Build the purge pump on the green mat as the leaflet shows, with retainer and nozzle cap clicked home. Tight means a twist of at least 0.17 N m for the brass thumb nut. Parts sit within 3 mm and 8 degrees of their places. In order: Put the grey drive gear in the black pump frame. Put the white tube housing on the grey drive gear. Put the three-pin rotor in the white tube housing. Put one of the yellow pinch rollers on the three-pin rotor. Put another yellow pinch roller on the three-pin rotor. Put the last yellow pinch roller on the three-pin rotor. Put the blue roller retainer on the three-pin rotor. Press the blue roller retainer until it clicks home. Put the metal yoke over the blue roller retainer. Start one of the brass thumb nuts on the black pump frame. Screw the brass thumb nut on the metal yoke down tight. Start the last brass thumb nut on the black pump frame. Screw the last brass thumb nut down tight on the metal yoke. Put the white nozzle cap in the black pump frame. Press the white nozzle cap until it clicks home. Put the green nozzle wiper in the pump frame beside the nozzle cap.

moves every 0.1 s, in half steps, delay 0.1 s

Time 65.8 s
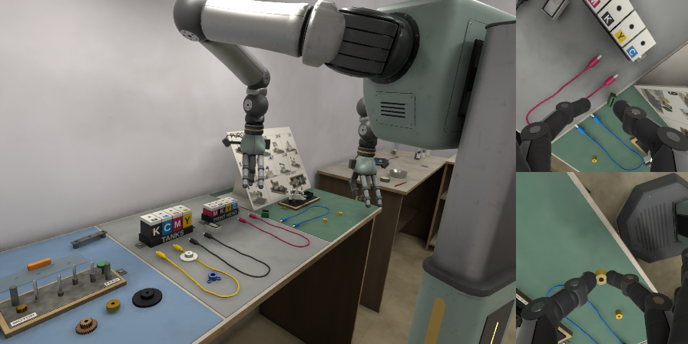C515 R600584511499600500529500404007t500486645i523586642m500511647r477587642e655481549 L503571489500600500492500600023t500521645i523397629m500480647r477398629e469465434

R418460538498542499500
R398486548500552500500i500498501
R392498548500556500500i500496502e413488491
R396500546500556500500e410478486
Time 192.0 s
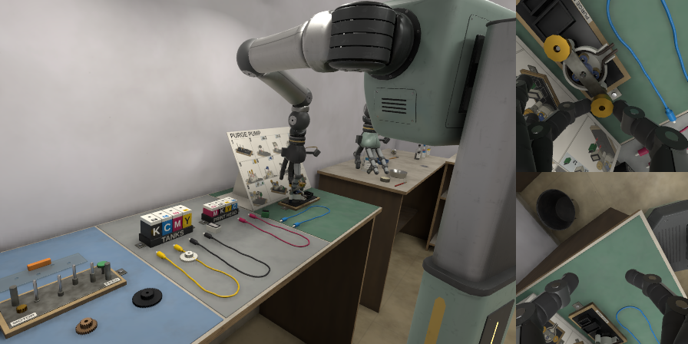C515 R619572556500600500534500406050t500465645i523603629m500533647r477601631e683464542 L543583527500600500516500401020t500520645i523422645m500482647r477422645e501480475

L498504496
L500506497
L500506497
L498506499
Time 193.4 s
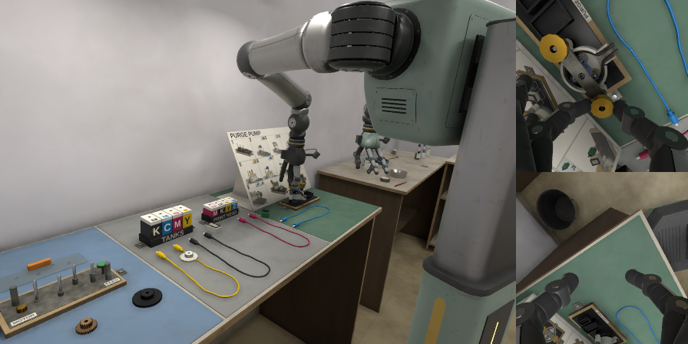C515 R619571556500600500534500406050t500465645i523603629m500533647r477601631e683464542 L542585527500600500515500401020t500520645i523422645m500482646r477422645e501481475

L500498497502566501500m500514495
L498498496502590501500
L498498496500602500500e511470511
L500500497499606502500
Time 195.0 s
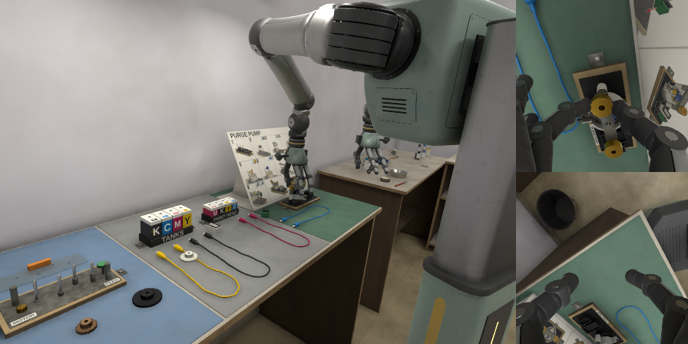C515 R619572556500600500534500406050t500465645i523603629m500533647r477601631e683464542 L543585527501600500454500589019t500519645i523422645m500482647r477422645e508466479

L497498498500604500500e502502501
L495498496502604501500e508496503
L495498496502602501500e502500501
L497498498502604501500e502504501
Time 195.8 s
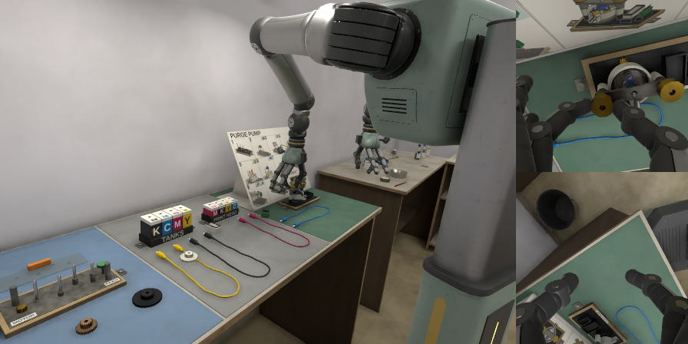C515 R619571556500600500534500406050t500465645i523603629m500533647r477601631e682464542 L543586526501600500589499546019t500520645i523422645m500483646r477422645e509465479

L498498499502560501500
L498498499502522501500
hold
hold
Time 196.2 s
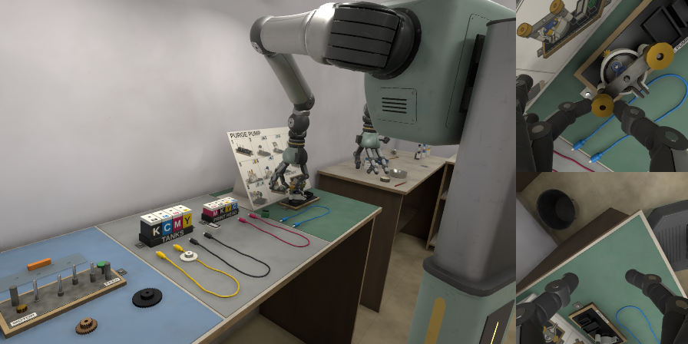C515 R619571556500600500534500406050t500465645i523603629m500533647r477601631e682464542 L543586526500600500600500500019t500520645i523422645m500483646r477422645e509465479

L498498499500494500500t500493498m500509497
L498498499500482500500t500498499m500503499
L498498499500448500500t500501500m500499500
L498498499501414498500
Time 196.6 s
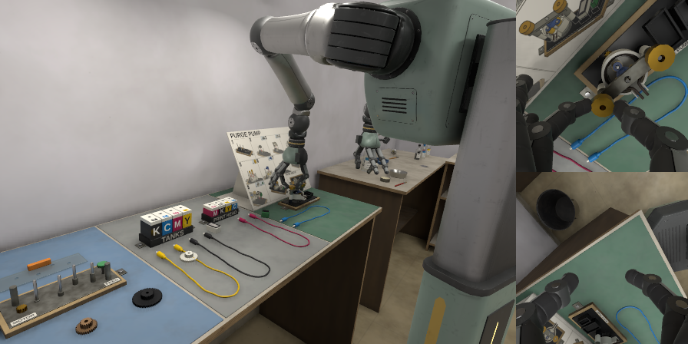C515 R619571556500600500534500406050t500465645i523603629m500533647r477601631e682464542 L543585526500600500600500506020t500520645i523422645m500483647r477422645e509465479

L500498497501396498500t500501500m500499500
L500500497500394497500
L501500496500394497500t500503500m500497500
L501498496500394500500
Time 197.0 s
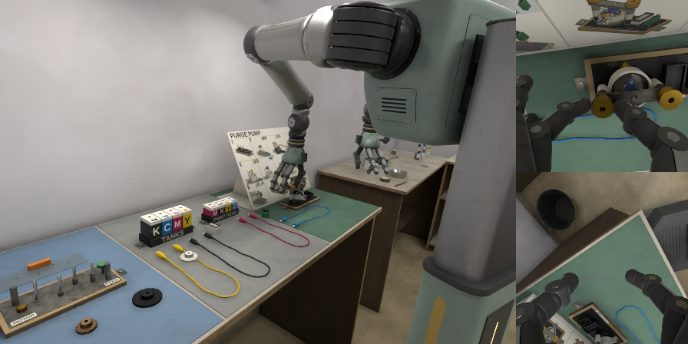C515 R619572556500600500534500406050t500465645i523603629m500533647r477601631e683464542 L542585527501600500571499570024t500522645i523422645m500481647r477422645e504472477

L501498496500392500500
L500500497498394499500i500488494r500488494
L500500497500394497500i500482489m500499500r500485491
L501498498501394498500i500483489r500486492e495524494
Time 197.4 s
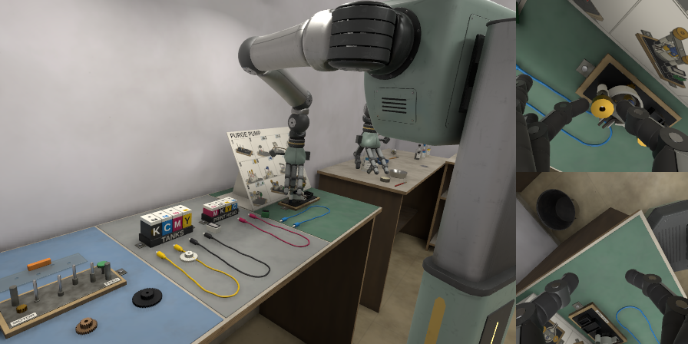C515 R619571556500600500534500406050t500465645i523603629m500533647r477601631e683464542 L542585527500600500488500599029t500525645i523416642m500478647r477415642e501481475

L500498497500394500500i500487490r500489492
L500498497498394499500t500499500i500492493r500490492
L500500497500394497500i500495495r500492494e500516500
L500500497501394498500i500497497e500504500
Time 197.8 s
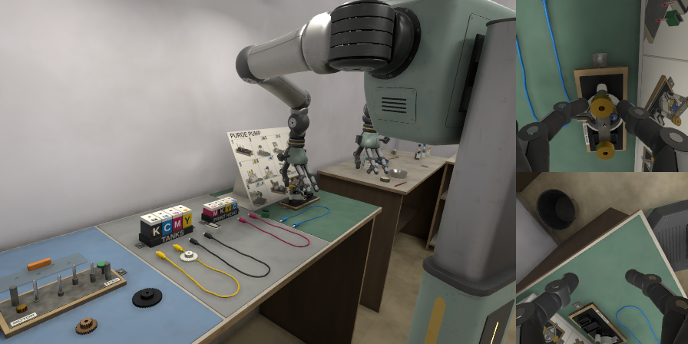C515 R619572556500600500534500406050t500465645i523603629m500533647r477601631e683464542 L542585527501600500420501560029t500525645i523400631m500478647r477401632e500486474

L500496497500394500500i500498499r500498498e505500504
L501498496498392499500e503502500
L500498497500394497500r500498498e502504501
L500498497501394498500r500496496e500502500
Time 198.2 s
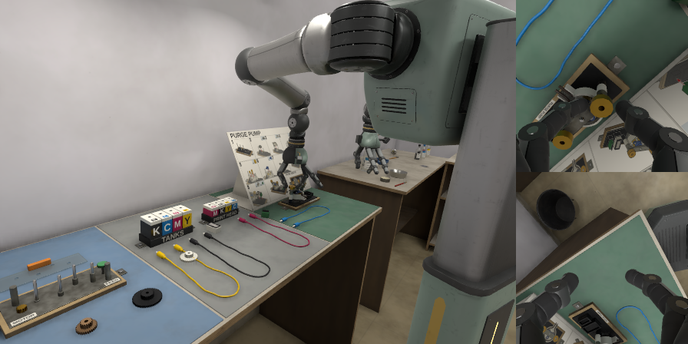C515 R619571556500600500534500406050t500465645i523603629m500533647r477601631e683464542 L542585527501600500400501494029t500524645i523397629m500478647r477400632e500486474

L500498497500394500500r500496496e505500504
L500498497498394499500e505500504
L500498497500394497500r500497498e502502501
L500498497501394498500e502504501
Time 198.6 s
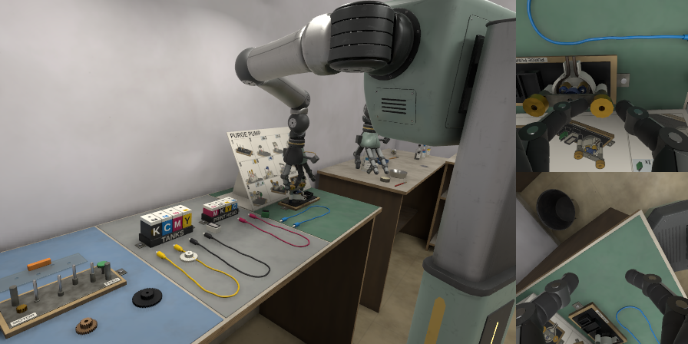C515 R619572556500600500534500406050t500465645i523603629m500533647r477601631e683464542 L542586527501600500443500418029t500524645i523398630m500478647r477400631e500486474

L500498497500394500500e505500504
L500498497500400500500e505502504
L500498497501436498500
hold
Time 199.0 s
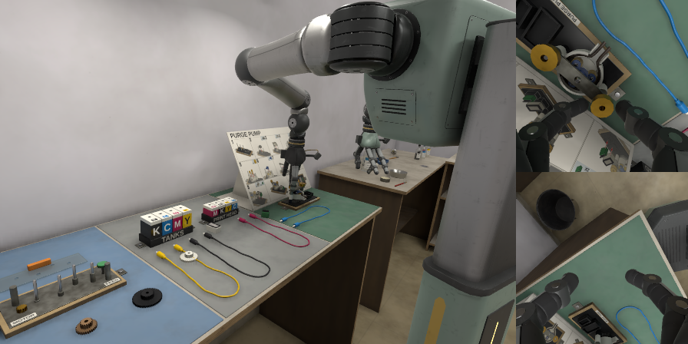C515 R619572556500600500534500406050t500465645i523603629m500533647r477601631e683464542 L542585527500600501508501400029t500524645i523398630m500478647r477398629e500486474

hold
L498498496500500500500
hold
Lt500497500m500502500
L500500497500506500500t500494500m500506500
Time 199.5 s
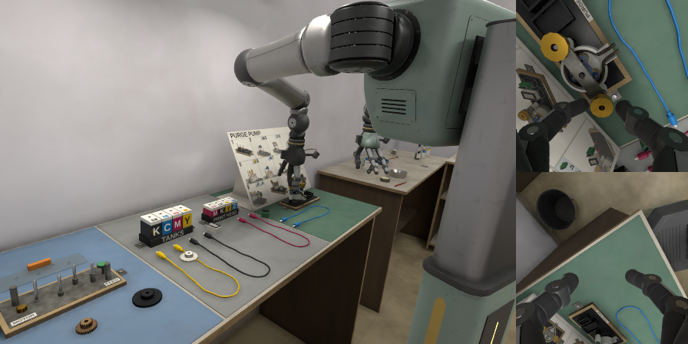C515 R619571556500600500534500406050t500465645i523603629m500533647r477601631e683464542 L542585527501600501518501402029t500524645i523398630m500478647r477397629e500487473

L499500494500512500500t500496499m500505499r500501501
L499500494500516500500m500501500r500499500
L500498497500526500500t500497499m500504499
L500498497500556500500t500495499i500501501m500510497r500502502e508480509
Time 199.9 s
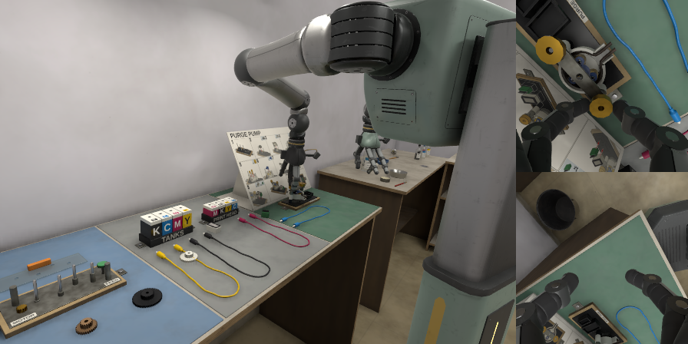C515 R619572556500600500534500406050t500465645i523603629m500533647r477601631e683464542 L542586526501600500508500400022t500520645i523398630m500480647r477397629e500486474

L500498497502588501500t500492498i500505504m500515495r500506505
L500498497502602501500t500491497i500508506r500508507
L500498497500604503500m500515495
L498498496500606503500i500506505m500514495r500506505e514468511
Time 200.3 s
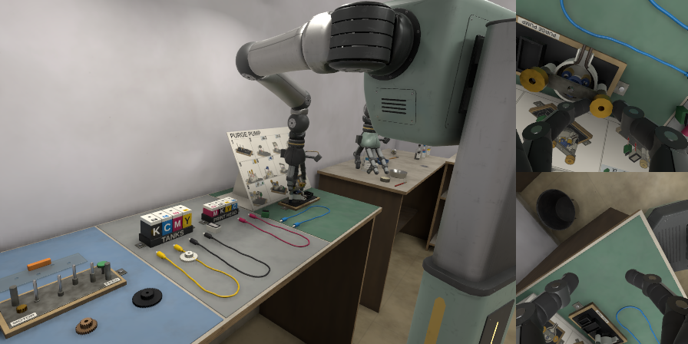C515 R619572556500600500534500406050t500465645i523603629m500533647r477601631e683464542 L542586526501600501455501411020t500519645i523403634m500482647r477402633e501482475

L498498496500604500500i500507504r500506504
L498498496500604500500i500507504r500505504
L498496496500606500500i500507504
L498496496500606503500i500507504e523464513
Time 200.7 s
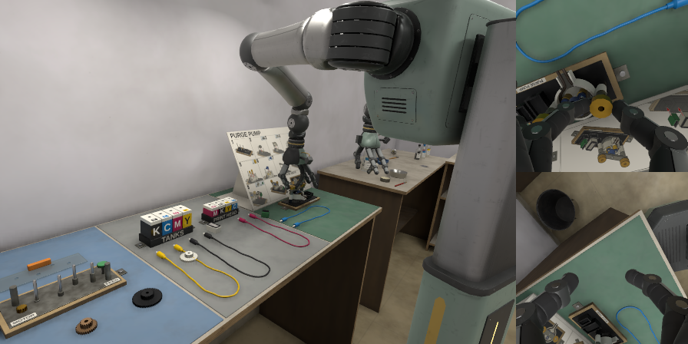C515 R619572556500600500534500406050t500465645i523603629m500533647r477601631e683464542 L542586527501600500402501479020t500519645i523412640m500482647r477411640e503474477

L498498496500604503500
L498496496502604501500i500507504
L498496496500604500500
L496498495500604503500i500504502r500501501e515484507
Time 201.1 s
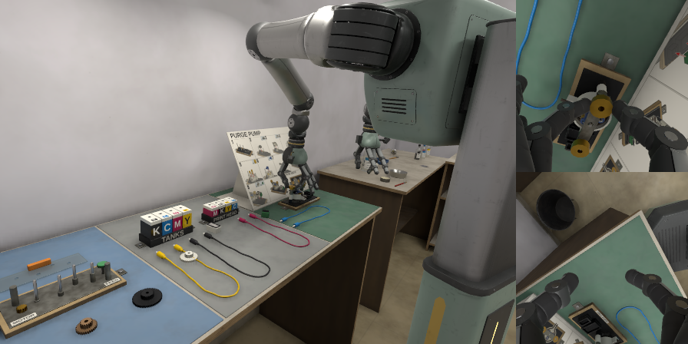C515 R619572556500600500534500406050t500465645i523603629m500533647r477601631e683464542 L543586527501600500412500547020t500519645i523418643m500482647r477411640e507468478

L498498496500606503500e509494505
L498496496502604501500e508498503
L496498495500604500500e502502501
L496498495500604503500e496508499
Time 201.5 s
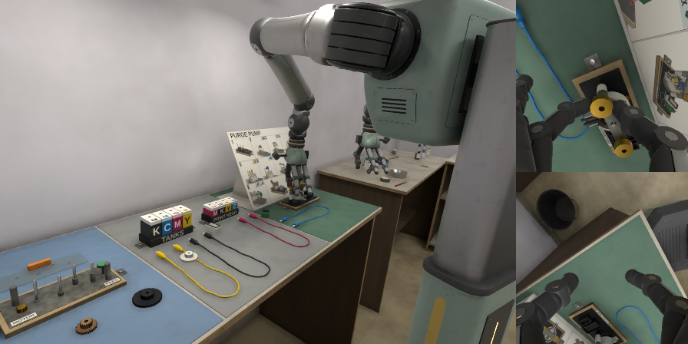C515 R619572556500600500534500406050t500465645i523603629m500533647r477601631e683464542 L543586527501600500471500596020t500519645i523422645m500482647r477412641e509465479

L495496496500606503500
L495496496502606501500e502504501
L497496498502604501500e494510498
L497498498502604501500e500502500
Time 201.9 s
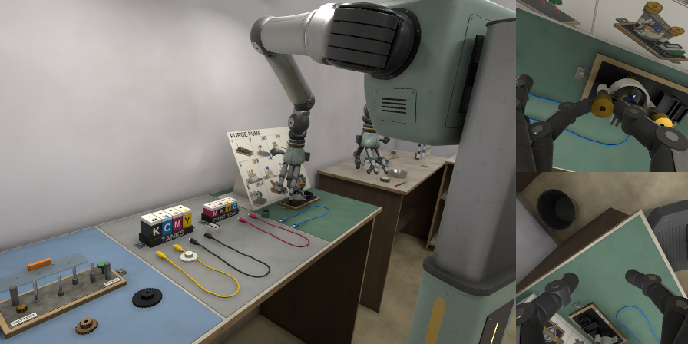C515 R619572556500600500534500406050t500465645i523603629m500533647r477601631e683464542 L543586526500600500549500587020t500520645i523422645m500483646r477413641e509465479

L497496498500604503500e503502502
L497496498500604503500e502502501
L497498498500598500500e500502500
L497496498500560500500
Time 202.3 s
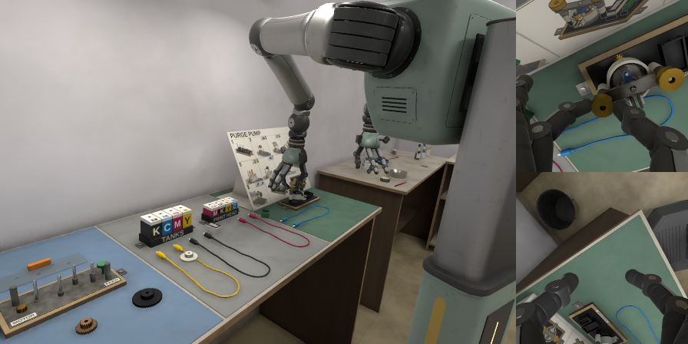C515 R619571556500600500534500406050t500465645i523603629m500533647r477601631e682464542 L543586526500600500596500527020t500520645i523422645m500483646r477413641e508466479

L497496498502520501500
hold
hold
L497496498500494500500t500493498m500509497
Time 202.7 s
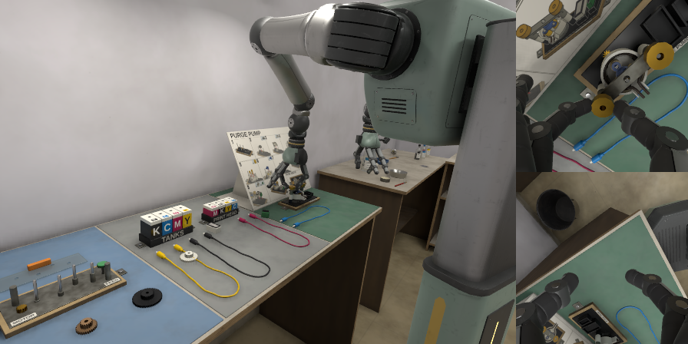C515 R619571556500600500534500406050t500465645i523603629m500533647r477601631e683464542 L543586526500600501600500500020t500520645i523422645m500483646r477413641e509465479

L497496498500482500500t500497499m500503499
L497498498500446500500t500501500m500499500r500499500
L498498496501410498500
L500498497501394498500m500499500
